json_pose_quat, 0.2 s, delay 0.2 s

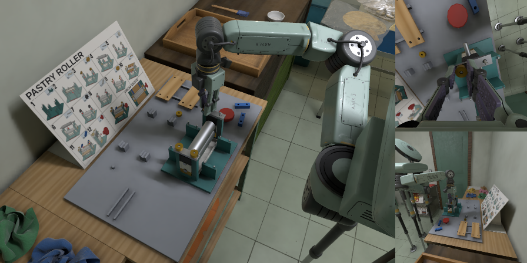R 625 -162 173, 0 0 -100, -94 35 0, 21. Camera 345 428 845, 29 -56 -77, -88 -47 0
{"arm": {"position": [0.625, -0.162, 0.173], "rotation": [0.001, -0.571, 0.821, -0.001], "gripper": 0.021}}

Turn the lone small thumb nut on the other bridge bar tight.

{"arm": {"position": [0.625, -0.161, 0.173], "rotation": [0.001, -0.568, 0.823, -0.001], "gripper": 0.036}}
